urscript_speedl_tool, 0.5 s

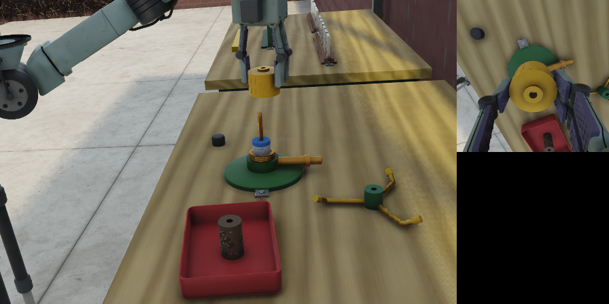R 43 247 884, 0 100 1, 91 0 -42, 55. Base. Camera 431, -3 41 91, 100 8 0

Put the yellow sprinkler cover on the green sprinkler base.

speedl(in_tool([-0.061, 0.004, 0.090, 0.00, 0.00, -0.32]), a=5)
rq_move(162)
set_base([0.000, 0.000, 0.000])
